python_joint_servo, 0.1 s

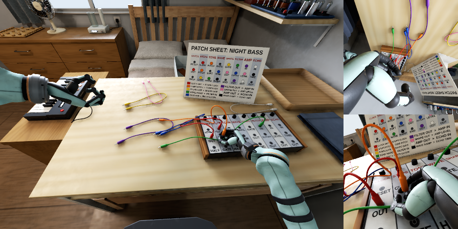R joints -1 26 3 128 53 -58 79, 461 -222 850, 38 77 -50, 88 -46 -4, 0, tips 15 30 91, 15 48 92, 5 36 63. L joints 37 72 -3 122 -92 66 8, 500 194 1092, 78 -62 2, 37 50 78, 12, tips 15 -22 90, 14 -57 92, 6 -37 62. Torso joints 199. Base. Head -3 38. Camera 171 -3 1318, 67 -4 -74, -5 -100 1
right.servo_j([-0.022, 0.453, 0.054, 2.239, 0.931, -1.018, 1.384])
right.gripper.move(0.000)
right.move_thumb(0.015, 0.030, 0.091)
right.move_index(0.015, 0.048, 0.092)
right.move_middle(0.005, 0.036, 0.063)
left.servo_j([0.646, 1.251, -0.053, 2.124, -1.606, 1.154, 0.147])
left.gripper.move(0.012)
left.move_thumb(0.015, -0.022, 0.090)
left.move_index(0.014, -0.057, 0.092)
left.move_middle(0.006, -0.037, 0.062)
torso.move(0.199)
base.move(0.000, 0.000, 0.000)
head.move(-0.047, 0.655)

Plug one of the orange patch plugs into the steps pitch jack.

right.servo_j([-0.025, 0.445, 0.044, 2.243, 0.890, -1.013, 1.362])
right.move_thumb(0.015, 0.030, 0.090)
right.move_middle(0.006, 0.037, 0.063)
left.servo_j([0.649, 1.251, -0.054, 2.124, -1.607, 1.155, 0.148])
left.move_thumb(0.015, -0.022, 0.091)
left.move_index(0.015, -0.058, 0.091)
left.move_middle(0.006, -0.037, 0.061)
head.move(-0.045, 0.655)
